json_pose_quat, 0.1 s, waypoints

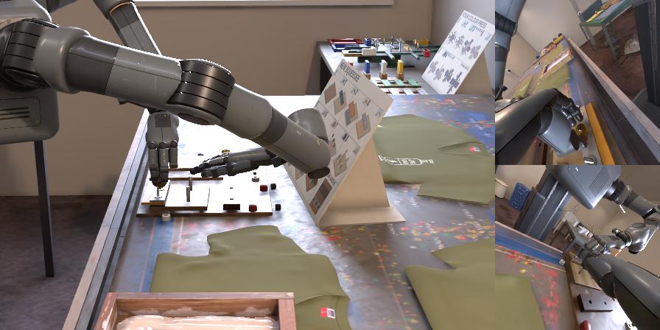R 471 -120 59, -17 21 -96, -63 73 27, 27, tips 58 103 74, 33 143 96, 6 150 106, -22 144 97. L 356 44 67, 0 0 -100, 22 98 0, 25, tips 17 -26 124, 25 -67 125, 6 -67 125, -13 -40 67. Base. Camera -84 -1615 657, 35 88 -32, 93 -37 0
{"right": {"position": [0.471, -0.120, 0.059], "rotation": [0.042, 0.345, -0.929, -0.130], "gripper": 0.027, "thumb": [0.058, 0.103, 0.074], "index": [0.033, 0.143, 0.096], "middle": [0.006, 0.150, 0.106], "ring": [-0.022, 0.144, 0.097]}, "left": {"position": [0.356, 0.044, 0.067], "rotation": [0.000, -0.109, -0.994, 0.000], "gripper": 0.025, "thumb": [0.017, -0.026, 0.124], "index": [0.025, -0.067, 0.125], "middle": [0.006, -0.067, 0.125], "ring": [-0.013, -0.040, 0.067]}, "base": [0.000, 0.000, 0.000]}

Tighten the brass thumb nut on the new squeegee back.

{"right": {"position": [0.479, -0.103, 0.029], "rotation": [0.044, 0.299, -0.944, -0.134], "thumb": [0.058, 0.104, 0.074], "index": [0.033, 0.142, 0.096], "middle": [0.006, 0.149, 0.106]}, "left": {"rotation": [0.000, -0.113, -0.994, 0.000], "index": [0.026, -0.067, 0.125], "ring": [-0.013, -0.041, 0.066]}}
